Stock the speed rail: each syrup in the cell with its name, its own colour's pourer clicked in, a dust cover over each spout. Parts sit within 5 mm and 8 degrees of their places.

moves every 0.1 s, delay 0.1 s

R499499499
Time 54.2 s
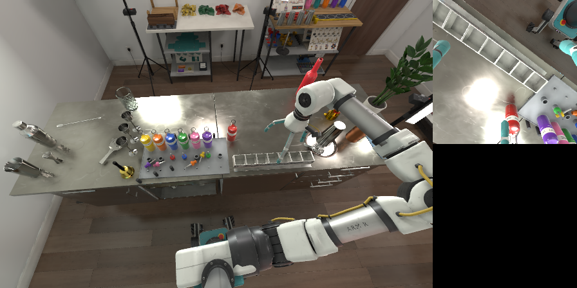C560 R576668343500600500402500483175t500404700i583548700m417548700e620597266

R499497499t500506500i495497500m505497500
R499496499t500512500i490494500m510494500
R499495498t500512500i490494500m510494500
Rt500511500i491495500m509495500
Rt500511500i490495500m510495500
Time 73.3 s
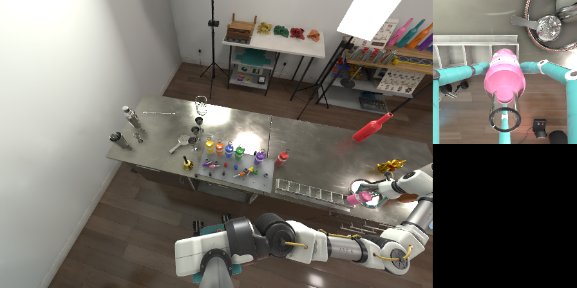C560 R705742299499600500570501429050t500468699i527516699m473515699e638670237

R497496500500500499500
hold
R497499500
R496504501
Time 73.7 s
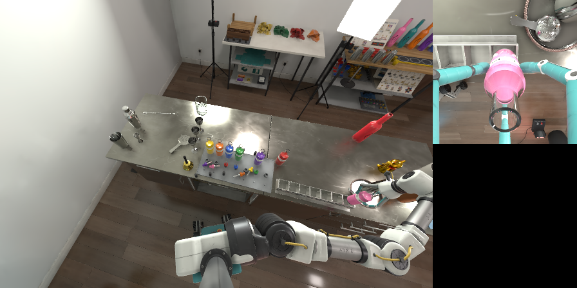C560 R705742299500600500570500429050t500468699i527516699m473515699e638670236

R495510502
R496512502
R496515501
R497518500500500499500m517491495
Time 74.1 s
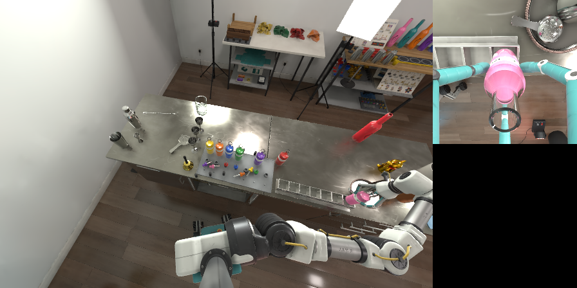C560 R705746299500600500570500429050t500468699i527516699m473515699e638671236

R497522499
R497525499
R497523499500500500500
R498519500e500509514
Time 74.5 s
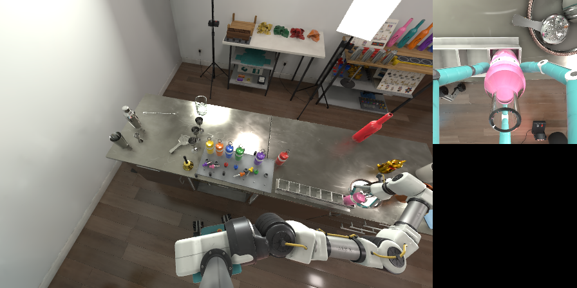C560 R705754299501600500570499429050t500468699i527516699m473516699e638673237

R498511500e500508513
R497504500
hold
hold
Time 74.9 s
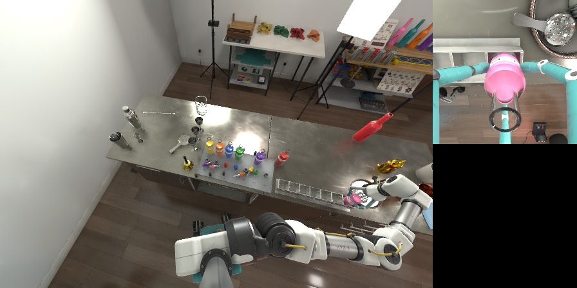C560 R705760299501600500570499429050t500468699i527516699m473516699e637676238

R497497499
hold
R497498499t500509499i488493497m512492497
R497497499t500503499i496497499m504497499
R497495500t500499500i501500500m499500500
R497494500t500499500i501501500m499501500
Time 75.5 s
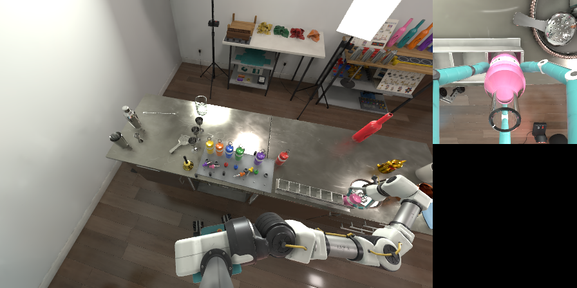C560 R705760299501600500570499429052t500467699i528516699m472516700e637676238

R497493500t500498500i501501500m499501500
R497489499t500498500i501501500m499501500
R498482499t500494500i505503500m495503500
R498467499i505503500
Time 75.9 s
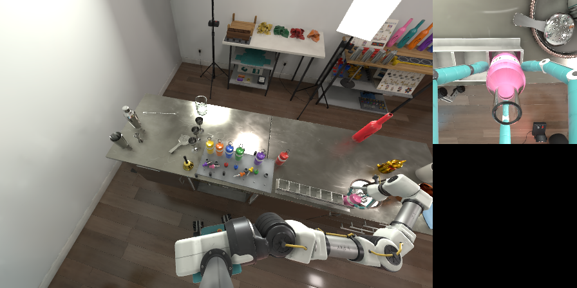C560 R705758300501600500570499429057t500465699i530518700m471517700e638675238

R498452500i504502500m496502500e504485506
R496441500e504482505
R494437501e504483507
R488445504e503487506
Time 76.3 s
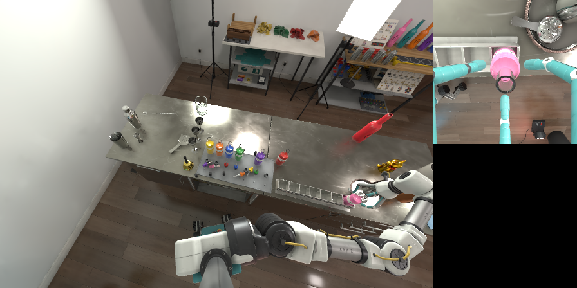C560 R705742300501600500570499429066t500461699i534520700m466520700e638671236

R479456509
R465472516
R453483521
R443492526e499505498
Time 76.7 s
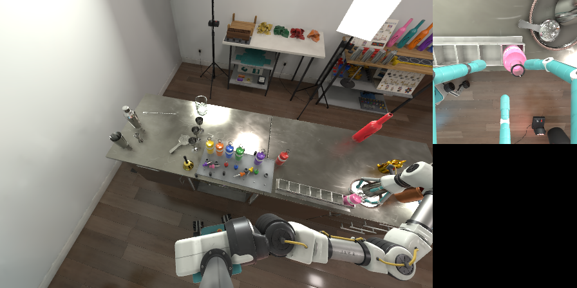C560 R698728303501600500570499429066t500461699i534520700m466520700e639667234

R437496528e499506499
R435498530e500500501
R434499529e502493505
R435499529e503492510
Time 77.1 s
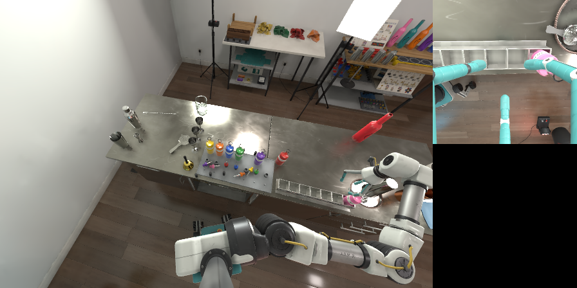C560 R678727312502600500570498429066t500461699i534520700m466520700e638669232

R434499529e503495513
R435498530e503499516
R435498530e504497522
R435498529e504496524
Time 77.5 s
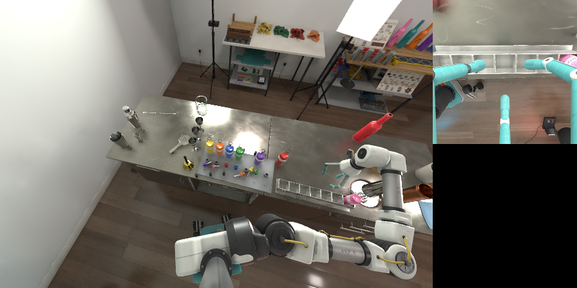C560 R656727322502600500570498429066t500461699i534520700m466520700e639667234

R435498529e504495528
R435498529e504493530
R435499529e503492535
R435499528e502491538
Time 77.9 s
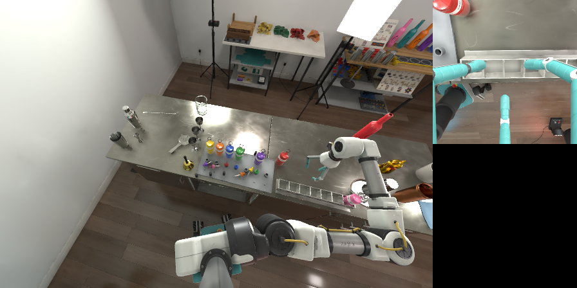C560 R635727333502600500570499429066t500461699i534520700m466520700e641665243

R435498529500499501500
R435498528
R435499528
R435499528500500501500
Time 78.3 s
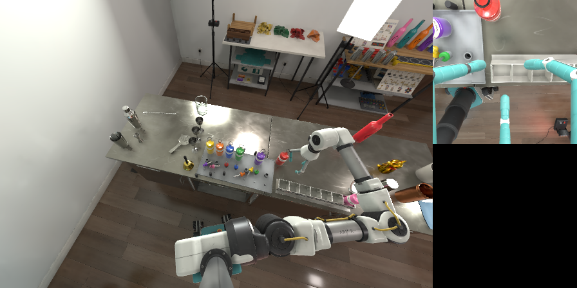C560 R614727342502600499571498429066t500461699i534520700m466520700e641661257

R435499528
R435498528
R435498528
R435498528e480485555
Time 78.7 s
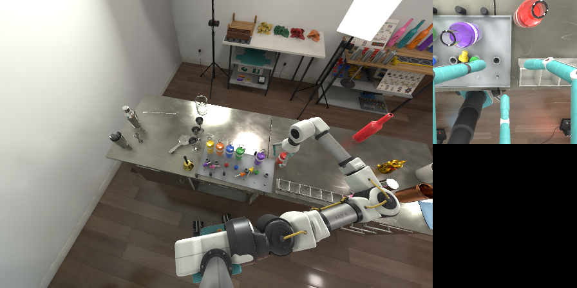C560 R592727352501600499571498429066t500461699i534520700m466520700e639656275

R435498528e478484554
R435498528e473483555
R435498528
R435498528
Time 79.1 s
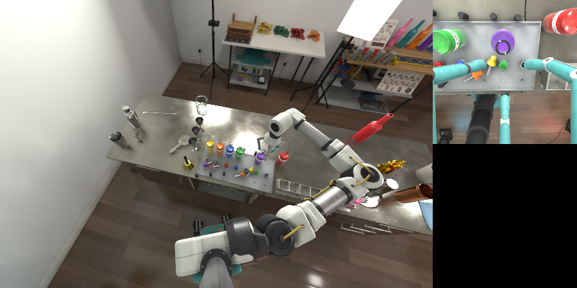C560 R571727362501600499571498429066t500461699i534520700m466520700e631650295

R436498528
R435499527
R435499528
R435498527
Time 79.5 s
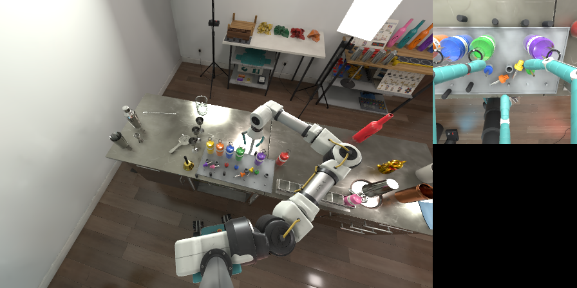C560 R550727372501600499571498429066t500461699i534520700m466520700e618646313

R437499527e453495540
R444501523
R454505519
R468513512
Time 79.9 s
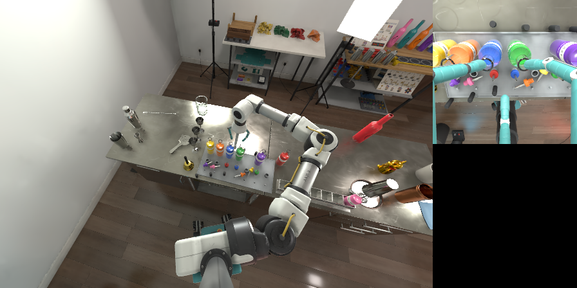C560 R530727381501600499571498429066t500461699i534520700m466520700e602645328

R481518507
R491515503
R497508500
hold
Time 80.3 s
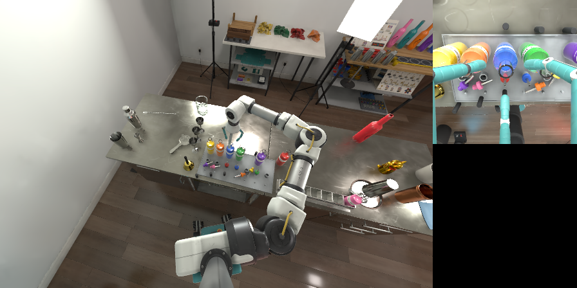C560 R524733384501600499571499429066t500461699i534520700m466520700e595647333

hold
hold
hold
R499511498
R500523498501500500500
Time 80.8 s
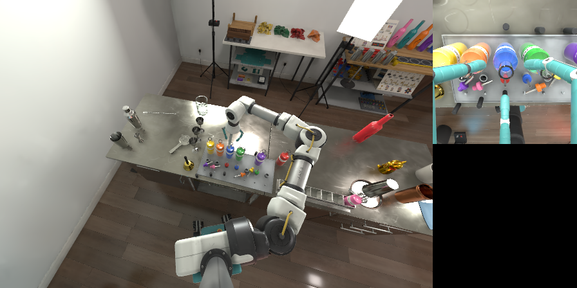C560 R524733384501600499571499429066t500461699i534520700m466520700e595647333

R501537498
R501543498501500501500
R500546498
R500546498
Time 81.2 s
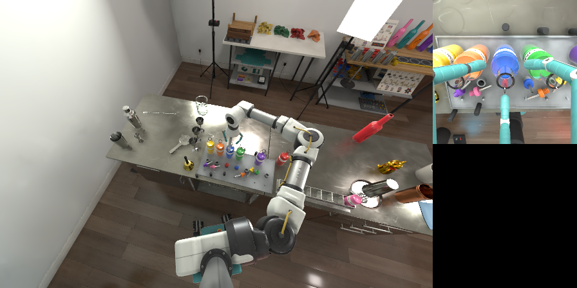C560 R524743384500600500571500429066t500461699i534520700m466520700e595652333

R499539498e495516503
R499530498
R499517499
hold
